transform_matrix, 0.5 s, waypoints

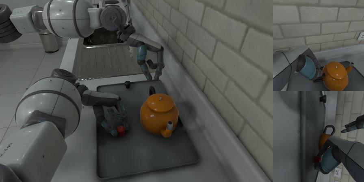R 774 163 31, 27 -78 -56, 95 32 2, 10, tips 22 37 153, 23 80 154, 9 56 78. L 932 276 152, -3 -50 -86, -100 7 -1, 0, tips 22 -45 153, 25 -71 155, 9 -55 93. Camera 729 -252 520, 20 76 -62, 96 -26 -1
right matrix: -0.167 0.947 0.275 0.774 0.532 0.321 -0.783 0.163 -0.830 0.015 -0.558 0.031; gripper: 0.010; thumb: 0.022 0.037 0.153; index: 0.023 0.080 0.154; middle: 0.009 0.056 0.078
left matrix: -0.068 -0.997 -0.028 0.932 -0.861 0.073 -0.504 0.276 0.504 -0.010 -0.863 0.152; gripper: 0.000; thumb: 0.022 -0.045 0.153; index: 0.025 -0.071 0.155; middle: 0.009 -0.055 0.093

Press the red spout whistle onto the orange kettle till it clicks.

right matrix: -0.165 0.947 0.276 0.775 0.531 0.321 -0.784 0.163 -0.831 0.017 -0.556 0.029; gripper: 0.000; thumb: 0.023 0.045 0.151; index: 0.024 0.072 0.152
left matrix: -0.068 -0.997 -0.027 0.933 -0.860 0.073 -0.504 0.276 0.505 -0.011 -0.863 0.153
